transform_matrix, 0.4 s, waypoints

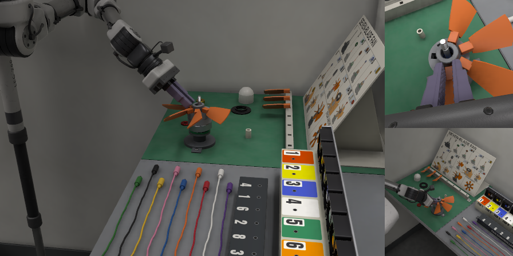R 691 29 934, 74 -14 -66, -17 -99 2, 11. Base. Camera 909 -1206 1437, -15 90 -42, 99 16 -1
matrix: 0.652 -0.169 0.739 0.691 -0.096 -0.985 -0.140 0.029 0.752 0.020 -0.659 0.934; gripper: 0.011
base: 0.000 0.000 0.000

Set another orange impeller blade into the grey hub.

matrix: 0.693 0.052 0.719 0.693 0.053 -0.998 0.021 0.021 0.719 0.024 -0.694 0.935; gripper: 0.000
